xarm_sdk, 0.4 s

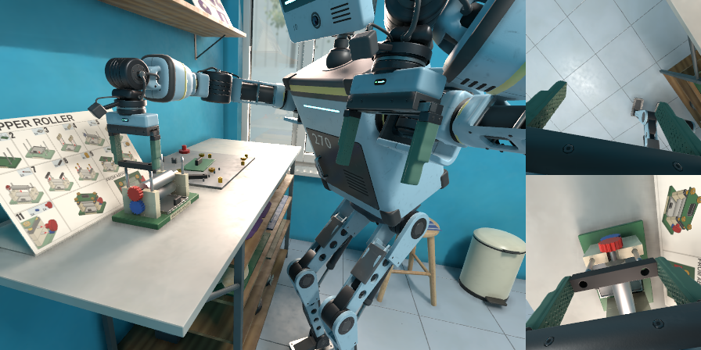R 654 -72 166, 0 0 -100, 78 -63 0, 99. L 350 394 267, 19 8 -98, 1 -100 -8, 110. Base. Camera 643 670 370, -39 -86 -32, -91 40 4
right.set_servo_cartesian([653.9, -72.0, 166.0, 179.9, 0.0, 51.2])
right.set_gripper_position(767)
left.set_servo_cartesian([350.5, 394.5, 267.1, -175.2, -11.1, -0.2])
left.set_gripper_position(850)
base.move(0.0, 0.0, 0.0)

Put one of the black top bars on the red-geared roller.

right.set_servo_cartesian([653.4, -72.9, 146.3, 179.9, 0.0, 51.2])
right.set_gripper_position(691)
left.set_servo_cartesian([350.4, 394.5, 267.5, -175.2, -11.1, -0.2])
base.move(-0.1, 0.0, 0.0)
